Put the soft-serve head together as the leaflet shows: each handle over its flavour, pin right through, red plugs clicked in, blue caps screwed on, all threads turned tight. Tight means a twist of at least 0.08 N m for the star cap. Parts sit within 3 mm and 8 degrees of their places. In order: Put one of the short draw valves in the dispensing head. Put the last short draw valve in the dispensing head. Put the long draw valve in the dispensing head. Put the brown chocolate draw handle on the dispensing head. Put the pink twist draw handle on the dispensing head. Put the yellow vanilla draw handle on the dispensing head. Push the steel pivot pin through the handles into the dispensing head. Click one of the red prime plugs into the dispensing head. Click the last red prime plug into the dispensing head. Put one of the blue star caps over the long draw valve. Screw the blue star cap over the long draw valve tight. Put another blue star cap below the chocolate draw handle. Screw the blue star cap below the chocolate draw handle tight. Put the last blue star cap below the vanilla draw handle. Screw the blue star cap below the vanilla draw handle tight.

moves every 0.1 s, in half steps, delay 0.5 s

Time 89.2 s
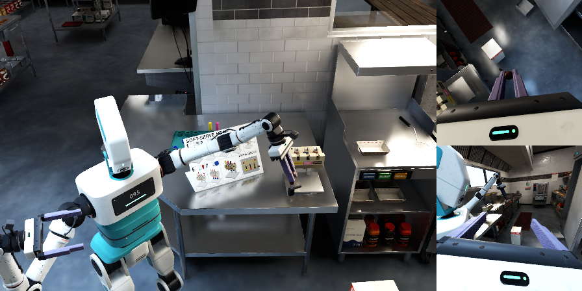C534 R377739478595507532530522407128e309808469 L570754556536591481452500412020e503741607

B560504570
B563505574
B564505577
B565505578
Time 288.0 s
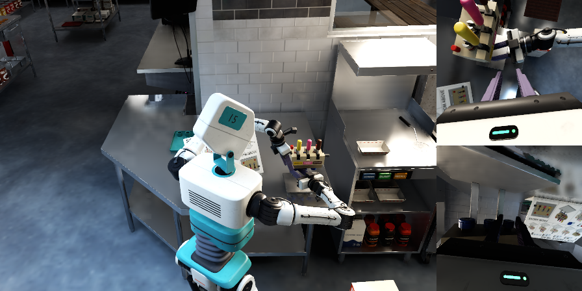C534 R593825663463519591407500463036e618786531 L579793627535593513534500406040e489737655

R506500500502564499500
R508498499502570499500
R508498498502572499500e392606569
R508498498503570501500e390582589
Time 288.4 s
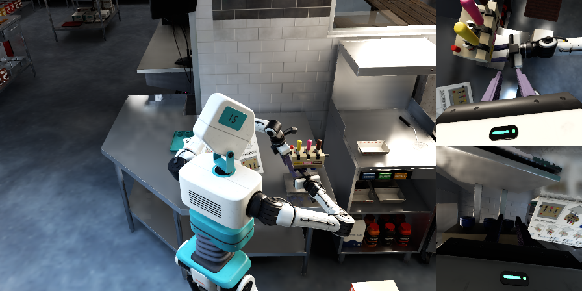C534 R593824663475519595403500475036e615795526 L579793627535593513534500406040e489737655

R504498499503566501500e391558599
R499498498500556500500
R497498499500538500500
R498498501500522500489
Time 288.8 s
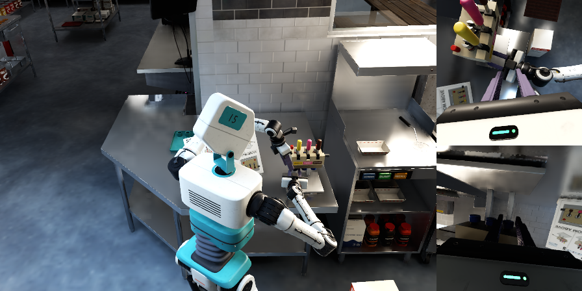C534 R594825663518519597402501518036e599822527 L579793627535593513534500406040e489737655

hold
hold
hold
hold
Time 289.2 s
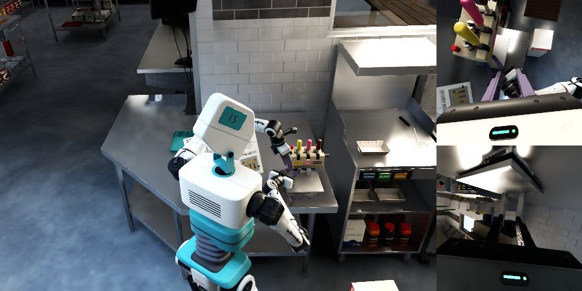C534 R595825662566519573426500567036e576835546 L578793627535593513534500406040e489737655

hold
R500500500502496499493
R500500500502486499500
R501500502500472500500
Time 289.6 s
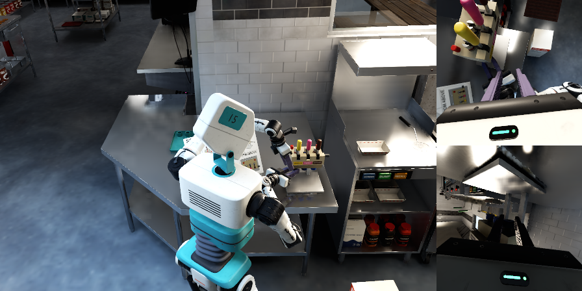C534 R595824662572519566432500574030e571835551 L579793627535593513534500406040e489737655

R501500502500458500504
R499500503500450500500e584466422
R499500503500448500500
R497500503500448500500
R497500503500448500500
